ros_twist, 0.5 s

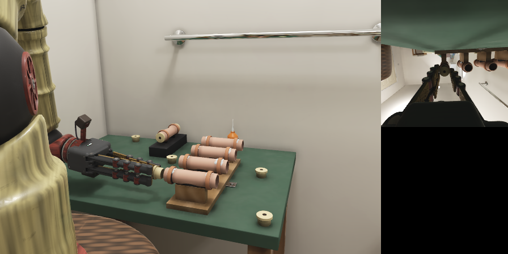R 430 -107 65, -39 -91 -13, 92 -39 1, 28. Camera -233 -183 336, 97 -3 -26, -4 -100 -2

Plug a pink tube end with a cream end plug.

twist: {linear: {x: -0.010, y: -0.022, z: 0.001}, angular: {x: 0.00, y: 0.00, z: 0.00}}
gripper: {position: 0.018}
